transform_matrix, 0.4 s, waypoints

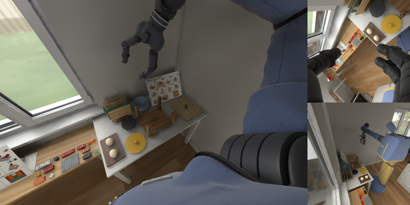R 553 -130 687, 24 47 -85, -67 -55 -50, 72, tips 0 -48 176, 15 46 178, -15 46 178. Base. Head -23 47. Camera 129 -40 919, 62 -27 -74, -40 -92 0
matrix: 0.706 -0.666 0.243 0.553 -0.685 -0.553 0.475 -0.130 -0.181 -0.501 -0.846 0.687; gripper: 0.072; thumb: 0.000 -0.048 0.176; index: 0.015 0.046 0.178; middle: -0.015 0.046 0.178
base: 0.000 0.000 0.000
head: -0.406 0.822

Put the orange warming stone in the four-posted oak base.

matrix: 0.347 -0.927 0.139 0.576 -0.916 -0.303 0.264 -0.241 -0.203 -0.219 -0.954 0.597; thumb: 0.000 -0.048 0.177
head: -0.403 0.820
